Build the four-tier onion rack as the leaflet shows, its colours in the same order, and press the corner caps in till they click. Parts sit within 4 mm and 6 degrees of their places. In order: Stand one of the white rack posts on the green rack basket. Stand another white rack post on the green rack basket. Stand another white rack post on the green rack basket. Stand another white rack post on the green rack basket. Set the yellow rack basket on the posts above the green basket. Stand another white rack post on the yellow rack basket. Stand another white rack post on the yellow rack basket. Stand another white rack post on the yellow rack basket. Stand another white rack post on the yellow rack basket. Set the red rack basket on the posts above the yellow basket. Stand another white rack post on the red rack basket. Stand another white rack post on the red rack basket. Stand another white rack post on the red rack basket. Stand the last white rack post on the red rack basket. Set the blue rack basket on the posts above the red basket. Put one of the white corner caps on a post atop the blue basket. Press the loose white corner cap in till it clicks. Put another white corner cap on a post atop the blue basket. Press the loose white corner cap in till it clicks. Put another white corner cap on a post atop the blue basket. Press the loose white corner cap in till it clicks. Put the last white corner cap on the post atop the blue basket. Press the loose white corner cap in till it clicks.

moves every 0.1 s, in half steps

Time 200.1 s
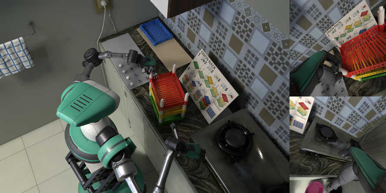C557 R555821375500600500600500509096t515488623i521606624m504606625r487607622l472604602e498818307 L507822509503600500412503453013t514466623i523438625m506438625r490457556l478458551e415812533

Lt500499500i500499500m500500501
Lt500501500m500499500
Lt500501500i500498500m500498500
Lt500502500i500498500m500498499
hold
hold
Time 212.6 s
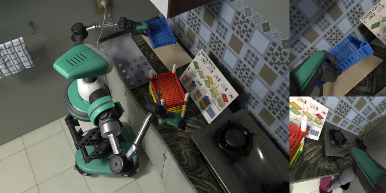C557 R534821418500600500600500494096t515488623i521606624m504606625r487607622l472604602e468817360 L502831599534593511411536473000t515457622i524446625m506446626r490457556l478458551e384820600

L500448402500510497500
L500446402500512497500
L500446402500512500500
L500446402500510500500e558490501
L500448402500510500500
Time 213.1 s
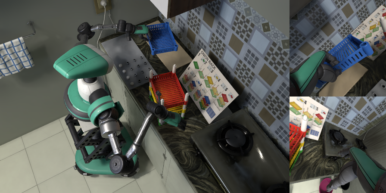C557 R534821418500600500600500494096t515488623i521606624m504606625r487607622l472604602e468817360 L503817574536593508409536481000t515457622i524446625m506446626r490457556l478458551e396819601

L500448402501510498500
L500448407500510497500t508455467m497530476
L499452414500510497500
L499464431500508500500
L499474453500504500500
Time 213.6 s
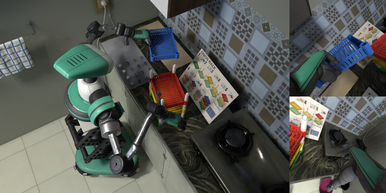C557 R535821418500600500600500494096t515488623i521606624m504606625r487607622l472604602e468817360 L504805551537593505408537489000t515457622i524446625m506446626r490457556l478458551e414815599

L499486477
hold
hold
hold
hold
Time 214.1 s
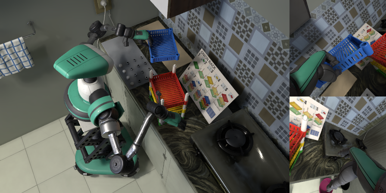C557 R534821418500600500600500494096t515488623i521606624m504606625r487607622l472604602e468818360 L504804548536593505408537489000t515457622i524446625m506446626r490457556l478458551e416814598

B499498500
B498494501
L500498497 B496487504
B494481506
L501496491501502498500t508455468i493530481m497531475 B492475507
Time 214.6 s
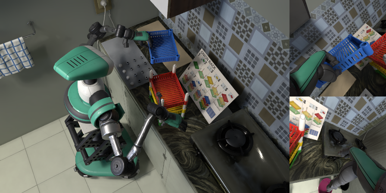C557 R536820415500600500600500495096t515488623i521606624m504606625r487607622l472604602e470818356 L504804544537593505408537488000t515457622i524446625m506446626r490457556l478458551e416814593

L500496493 B491469508
B489464510
B488460512
B487456513
B486453513
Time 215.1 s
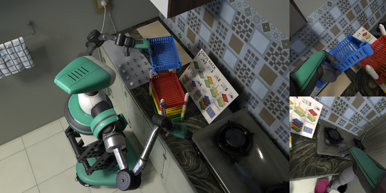C557 R541821402500600500600500498096t515488623i521606624m504606625r487607622l472604602e478818338 L505804530537593506408537486000t515458623i523446625m506446626r490457556l478458551e415814573

B485451513
B485450514
B485450515
B485451514
B486452513
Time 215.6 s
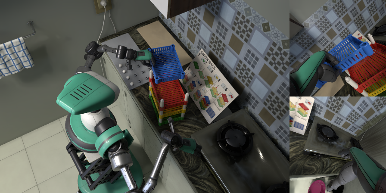C557 R551821379500600500600500504096t515488623i521606624m504606625r487607622l472604602e491818315 L508804505536593508409537481000t515458623i523446625m506446626r490457556l478458551e415814547

B487455513
B487458512
B488463511
B490467509
B492473508
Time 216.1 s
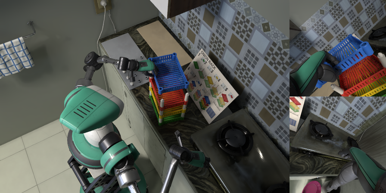C557 R559821364500600501600500508096t515488623i521606624m504606625r487607622l472604602e501818297 L510804489536593510410537478000t515458623i523446625m506446626r490457556l478458551e417814525

Lt508456469m497531474 B494479506
B495485504
B497491502
hold
hold
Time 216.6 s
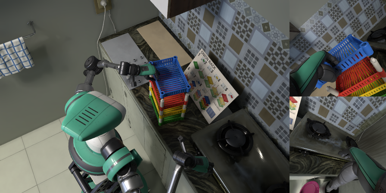C557 R562821358500600501600500509096t515488623i521606624m504606625r487607622l472604602e505818291 L512804481536593510410537476000t515458623i523446625m506446625r490457556l478458551e417814518

hold
hold
hold
hold
hold
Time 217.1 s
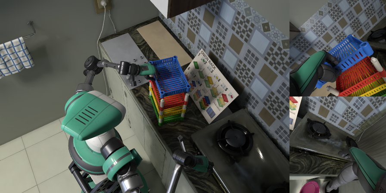C557 R562821358500600500600500509096t515488623i521606624m504606625r487607622l472604602e505818291 L512804482536593510410537476000t515458623i523446625m506446625r490457556l478458551e417814518

hold
L497510500
L497520498
L497516498
L498504499
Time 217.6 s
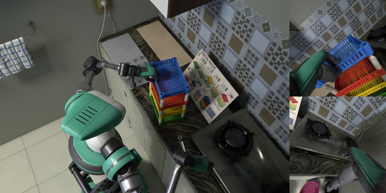C557 R562821359500600500600500509096t515488623i521606624m504606625r487607622l472604602e505818291 L511807482536593510410537476000t515458623i523446625m506446625r490457556l478458551e416815518

L498498499500500500500
hold
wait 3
L500498500
hold
hold
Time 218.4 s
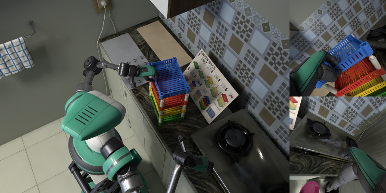C557 R562821359500600500600500509096t515488623i521606624m504606625r487607622l472604602e505818291 L511807482535593510410537476000t515458623i523446625m506446625r490457556l478458551e416815518

hold
L500500500
L500504500m497532473
L502508501
L502508501
L503508500
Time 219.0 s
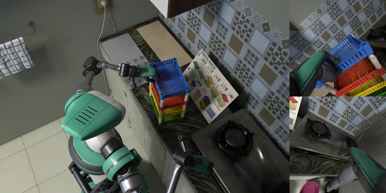C557 R562821359500600500600500509096t515488623i521606624m504606625r487607622l472604602e505818291 L512809482535593510410537476000t515458623i523446625m506447625r490457556l478458551e416816518

L503510500
L503510500500500497500
L500508500
L500508500
L500510500
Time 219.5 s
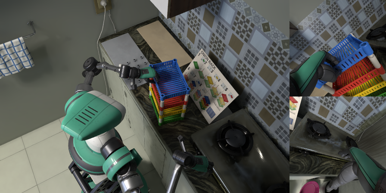C557 R562821359500600500600500509096t515488623i521606624m504606625r487607622l472604602e505818291 L512811482536593510410537476000t515458623i523446625m506447625r490457556l478458551e415817518

L500510500
L500508500
L500508500
L498508499
L498510499
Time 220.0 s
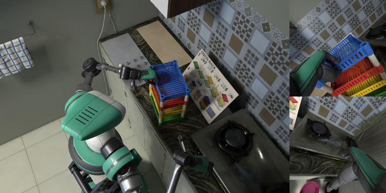C557 R562821359500600500600500509096t515488623i521606624m504606625r487607622l472604602e505818291 L512814482536593510410537476000t515458623i523446625m506447625r490457556l478458551e414819518

L500510500
L500506500
hold
L500498500i492531480m497532472
hold
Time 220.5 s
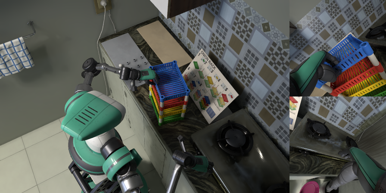C557 R562821359500600500600500509096t515488623i521606624m504606625r487607622l472604602e505818291 L512815482536593510410537476000t515458623i524446625m506447625r490457556l478458551e413819518

hold
hold
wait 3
L498500499500502500500t505464480i494524487m498526481
Lt501487495i498509497m499510495
Lt500501500i500499500m500499500
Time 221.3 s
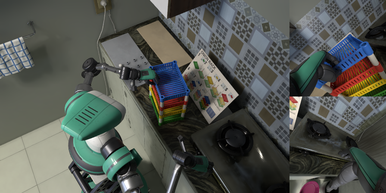C557 R562821359500600500600500509096t515488623i521606624m504606625r487607622l472604602e505818291 L512815482536593509410537477000t515458623i524446625m506447625r490457556l478458551e413819518

Lt500501500i500499500m500499500
Lt500502499i500499499m500499499
Li500499499m500499499
Lt500505500i500495499m500494499r500501501l500501501
Lt500508501i500493500m500492499r500500503
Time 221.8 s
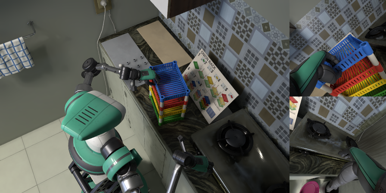C557 R562821359500600500600500509096t515488623i521606624m504606625r487607622l472604602e505818291 L512815482536593509410537477004t515462622i524442625m506442625r490457556l478459551e413819518

Lt500508502i499495500m500494500r500501504l501502505
Lt500504501m500498500r500501503l501501504
L500496500t500505501i500497500m500497500r500502506l501502504
L500478500t500509500i500491500m500492500l500500504
L496456502t500509500m500491500r500501505l500500504
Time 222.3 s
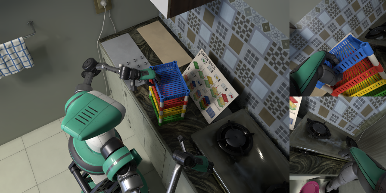C557 R562821359500600500600500509096t515488623i521606624m504606625r487607622l472604602e505818291 L512813482536593509410537477023t515472624i524434625m506434625r490459563l479461557e414819518

L486438517499496502500t500507500r500500502
L471434538498492503500r500500501
L455452561497486505500
L442480579494480508500
L436502587493478510500
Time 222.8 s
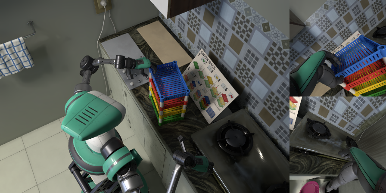C557 R562821358500600500600500509096t515488623i521606624m504606625r487607622l472604602e505818291 L505801491533594510411534469036t515479624i524428625m506428625r490459566l478461560e408814519

L439518587493478510500
L446542577493478510500e417504493
L454562565495476511500e415502489
L462580554495476511500e424504486
L469590544494478508500e434506483
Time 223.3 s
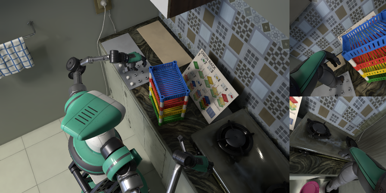C557 R562820359500600500600500509096t515488623i521606624m504606625r487607622l472604602e505817291 L490811511522597510417524449036t515479624i524428625m506428625r490459566l478461560e387814516

L472598539493478510500
L475596539493478510500
L476596537493478510500
L475598536494478508500
L474598538494478508500
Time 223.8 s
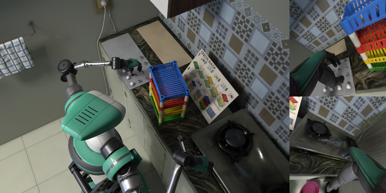C557 R562821359500600500600500509096t515488623i521606624m504606625r487607622l472604602e505817291 L481840522512599506429513431036t515479624i524428625m506428625r490459566l478461560e375815512

L475596539493476510500
L475596539493476510500
L475598539494478508500
L475594536496480509500
L477586533496480509500
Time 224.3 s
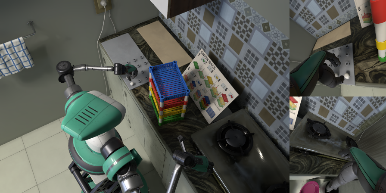C557 R562821359500600500600500509096t515488623i521606624m504606625r487607622l472604602e505817291 L474865532503600502444503417036t515479624i524428625m506428625r490459566l478461560e373817511

L485566521497486505500
L493548510
L498524503499498502500
hold
hold
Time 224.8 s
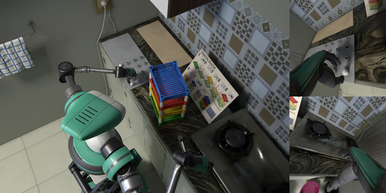C557 R562821359500600500600500509096t515488623i521606624m504606625r487607622l472604602e505817291 L472876535500600500449500414036t515479624i524428625m506428625r490459566l478461560e374819511

hold
hold
L500502500
L500508500
L500510500
L500510500
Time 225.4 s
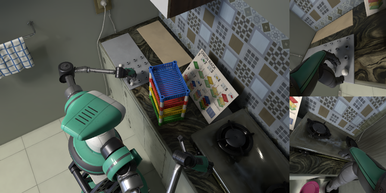C557 R562821359500600500600500509096t515488623i521606624m504606625r487607622l472604602e505817291 L472878535500600500449500414036t515479624i524428625m506428625r490459566l478461560e374820511

L500512500
L500512500
L500512500
L500510500
L500510500
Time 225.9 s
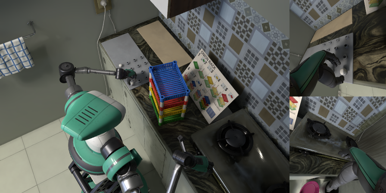C557 R562821359500600500600500509096t515488623i521606624m504606625r487607622l472604602e505817291 L472881535500600500449500414036t515479624i524428625m506428625r490459566l478461560e374821511

L500512500
L500512500
L500510500
L500510500
L500512500
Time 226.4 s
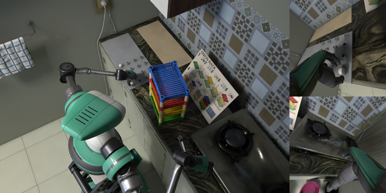C557 R562821359500600500600500509096t515488623i521606624m504606625r487607622l472604602e505817291 L472884535500600500449500414036t515479624i524428625m506428625r490459566l478461560e375821511

L500512500
L500510500
L500510500
L500510500
L500512500
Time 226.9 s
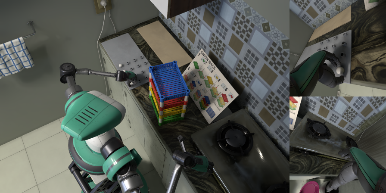C557 R562821359500600500600500509096t515488623i521606624m504606625r487607622l472604602e505817291 L472887535500600500449500414036t515479624i524428625m506428625r490459566l478461560e375822511

L500512500
L500512500
L500510500
L500510500
L500500500
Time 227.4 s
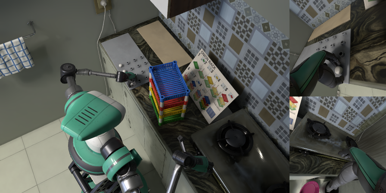C557 R562821358500600500600500509096t515488623i521606624m504606625r487607622l472604602e505817291 L472889535500600500449500414036t514479624i524428625m506428625r490459566l478461560e375823511

hold
hold
hold
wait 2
L496494499t500499500i500499500
L496488499503500500500t501494499i500502500m500502499l500500499
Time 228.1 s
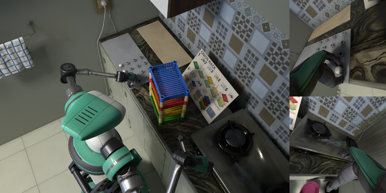C557 R562821359500600500600500509096t515488623i521606624m504606625r487607622l472604602e505818291 L472888535500600500449499414036t515479624i524428625m506428625r490459566l478461560e375823511

L498488499t501487497i500505499m500506498r500500497l500500497
Lt502480495i499509498m500509497l501500497
Lt499500501i500502500m500502501r500500501l501500501
L500500500t499508502i500497501m500505502
Lt500502501i500500501m500499501r500500502l500500502
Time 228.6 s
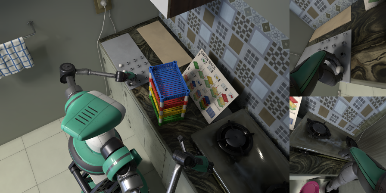C557 R562821359500600500600500509096t515488623i521606624m504606625r487607622l472604602e505817291 L472887534500600501449501414024t515471623i523432625m506433625r490460565l479461559e375822511

Lt501488497i499506499m500505498r500500498l500500498
Lt502477493i499512497m500507496r500500497
Lt500504501i501502500m500503501r500500501l500500501
Lt500499500i500502500m500501500r500500501l500500501
Lt501490498i499506499m500504499r500500499l500500499
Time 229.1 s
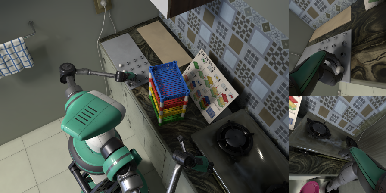C557 R562821359500600500600500509096t515488623i521606624m504606625r487607622l472604602e505817291 L472887534500600501449501414020t515470624i524434625m506436625r490460565l479461559e375822511

Lt502479493i498508498m500506497r500500497
L500496500m500507497l501499497
L498478499t502481493i499511497m500509497r500500497l501499498
L501454498t502482494i499512497r500500497l501499498
L505426496500502500500l500500498
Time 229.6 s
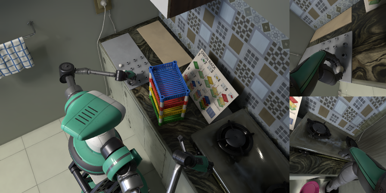C557 R562821359500600500600500509096t515488623i521606624m504606625r487607622l472604602e505817291 L472882534500600501449501414016t515467623i524434625m506437624r490460561l479460555e374821511

L509406491500504500500r500500497l500500498
L517396483500510500500
L523394477500516500500r500499498l500499498
L528396474499520502500
L530396475499520502500
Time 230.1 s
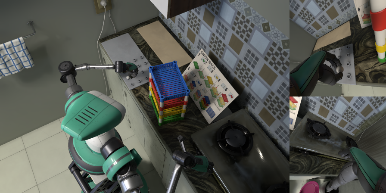C557 R562821359500600500600500509096t515488623i521606624m504606625r487607622l472604602e505817291 L477856530500600501440501420016t515467623i524435625m506437624r491459558l479459552e377819512

L530396475500520500500t503481494r499499499l500499499
L530396475500520500500
L530396472500520500500e561496518
L531396473500520500500t503481493r500499499
L530396475500520500500
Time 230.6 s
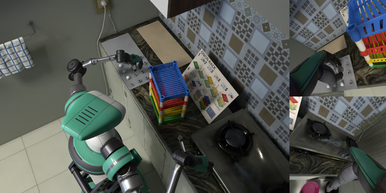C557 R562821359500600500600500509096t515488623i521606624m504606625r487607622l472604602e505818291 L485829523500600501427501432016t516467624i524435625m506437624r490458557l478458551e391819517

L531398473499520502500
L535402468500518500500
L542408461500518500500e583462500
L556424451500520500500e577452495
L569442441500520500500e577448488
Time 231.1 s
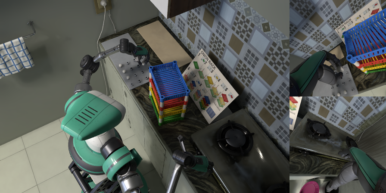C557 R562820359500600500600500509096t515488623i521606624m504606625r487607622l472604602e505817291 L496804514500600501416500446016t516467624i524434625m506437624r490458556l478458551e413810518

L578468435500518500500
L583482431501518498500
L585496431500520500500
L585496431498520499500
L585496428500520497500
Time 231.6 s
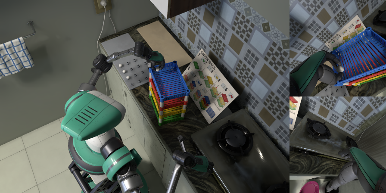C557 R562821359500600500600500509096t515488623i521606624m504606625r487607622l472604602e505817291 L518799497499600500408500462016t516467624i524434625m506437624r490458556l478458551e435804512

L585496428501520498500
L585496428501518498500
L584496429500518500500
L584496429498520499500e561476445
L584496429500520497500
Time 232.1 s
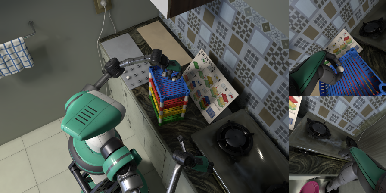C557 R562821359500600500600500509096t515488623i521606624m504606625r487607622l472604602e505817291 L541798478499600501402499479016t516467624i524434625m506437624r490458556l478458551e454799499

L580494431500518497500
L574498437501516498500
L557504454501512498500
L534512473500508497500
L514510490
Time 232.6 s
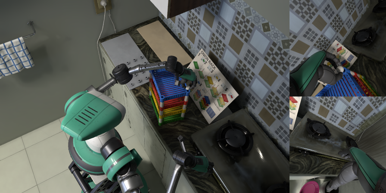C557 R562821358500600500600500509096t515488623i521606624m504606625r487607622l472604602e505817291 L558799464500600501400500492016t516467624i524434625m506437624r490458556l478458551e465795485

hold
hold
hold
L503510507
L504522512
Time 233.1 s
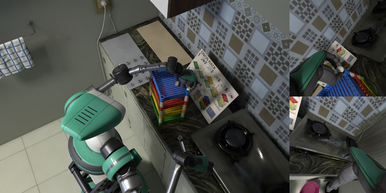C557 R562821358500600500600500509096t515488623i521606624m504606625r487607622l472604602e505817291 L558800464501600501400501492016t516467624i524434625m506437624r490458556l478458551e465796485

L502526511
L500522507
L499520502
L500518500
hold
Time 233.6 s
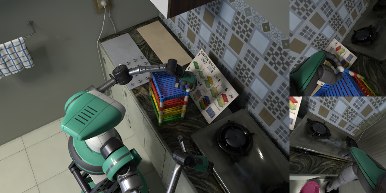C557 R562821359500600500600500509096t515488623i521606624m504606625r487607622l472604602e505817291 L559806466500600501400501492016t516467624i524434625m506437624r490458556l478458551e465800488

L500502500
hold
hold
hold
L500502497t503485495i498509497m500506497
Lt501495498i499503499m500502499
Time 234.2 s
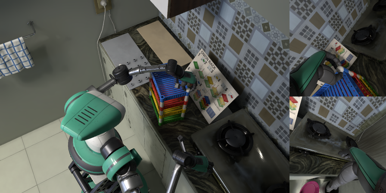C557 R562821359500600500600500509096t515488623i521606624m504606625r487607622l472604602e505817291 L558807466501600501400501492017t516467624i524434625m506437624r490458556l478458551e465800488

Lt500501500i500499500m500499500
Lt500501500i500499500m500499500
Lt500501500i500498500m500498500
Lt500502500i500498500m500497500
Lt500504500i500496500m500496500
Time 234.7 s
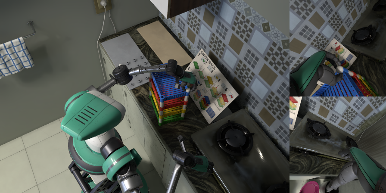C557 R562821359500600500600500509096t515488623i521606624m504606625r487607622l472604602e505817291 L558807466500600501400501492022t516470624i524432625m506434624r490458556l478458551e465800488

Li500497500m500496500
Lt500504500i500499500r500502502l500501501
Lm500499501r500502506l500502505
L500496500t500502501i500501500l500501503
L500488500m500500501l501502505
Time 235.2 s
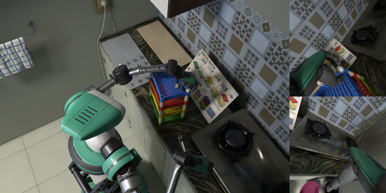C557 R562821359500600500600500509096t515488623i521606624m504606625r487607622l472604602e505817291 L559806466500600501400500492030t515475624i524430625m506431625r490460562l478460555e465800488

L498478499t499499500i500503500m500502500r500500505l501501505
L498476499t500497500i500502500
L498480499t500489497i499505499m500505498r500500501l500500501
Lt500498500i500501500m500501500r500500501l500500501
Lt500492498i499505499m500504499r500500499l500500499
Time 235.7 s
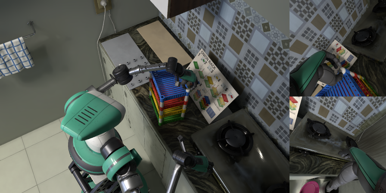C557 R562821359500600500600500509096t515488623i521606624m504606625r487607622l472604602e505817291 L558802465500600501400501492019t515468623i523434625m506434624r490460565l479461559e465797486

Lt500505501i500499500m500499501r500500501l500500501
L500498500t500499501i500504501m500504501
Li501502501
Li501504500m500505500
Lt500496500i500505500m500504500
Lt500495499i499504499m500503499l501500499
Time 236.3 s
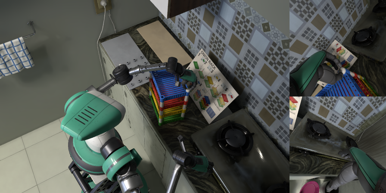C557 R562821359500600500600500509096t515488623i521606624m504606625r487607622l472604602e505817291 L559802465500600501400501492012t515467624i524439626m506440625r490460566l478461560e465797486

Lt500499500i500502500m500502500l501500500
Lt500495499i500503499m500503499
Lt501488496i499506498m500506497r500500498l500500498
L499504502t500498500i500501500m500501500r500500501l499500500
L499512502t499504501i500498501m500498501r500500501l500500501
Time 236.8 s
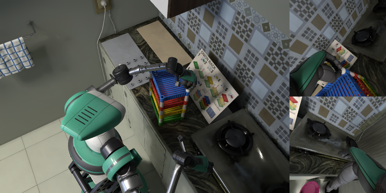C557 R562821359500600500600500509096t515488623i521606624m504606625r487607622l472604602e505817291 L558803465501600501400501492000t516459622i523444624m506444624r490460565l478461559e465797486

L502516501l500500501
L502522501
L502530501i501496502m500498501
L502536504
L503538502i501495502m500497501
